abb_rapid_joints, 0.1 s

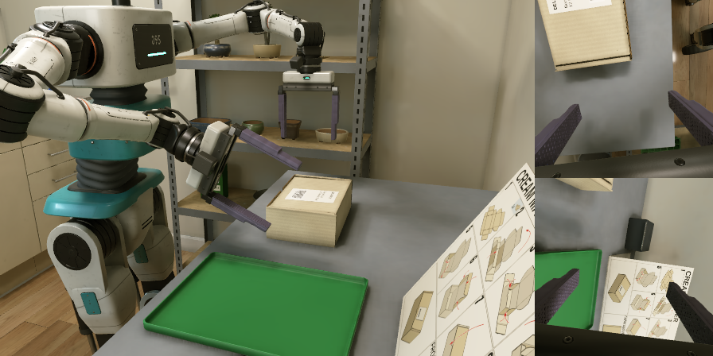R joints 69 69 -104 139 -8 -76 11, 490 -277 164, 90 -10 -43, 42 -5 91, 128. L joints 107 35 -109 94 103 -79 -41, 494 167 178, 2 -2 -100, -99 11 -2, 128. Torso joints 409. Base. Camera 626 -1027 454, -19 93 -32, 98 20 -1
T_ROB_R: MoveAbsJ [69.5,69.1,-104.2,139.1,-8.1,-76.1,10.9], vmax, fine, tool0;
T_ROB_R: g_MoveTo 128.0;
T_ROB_L: MoveAbsJ [106.7,35.0,-108.9,93.8,102.8,-78.9,-41.1], vmax, fine, tool0;
T_ROB_L: g_MoveTo 127.8;
Set_torso [408.5];
Set_base [0.0,0.0,0.0];

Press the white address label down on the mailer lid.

T_ROB_R: MoveAbsJ [69.4,69.2,-104.2,139.0,-8.1,-76.0,10.9], vmax, fine, tool0;
T_ROB_L: MoveAbsJ [107.4,37.5,-109.0,94.1,103.1,-80.3,-43.3], vmax, fine, tool0;
T_ROB_L: g_MoveTo 128.0;
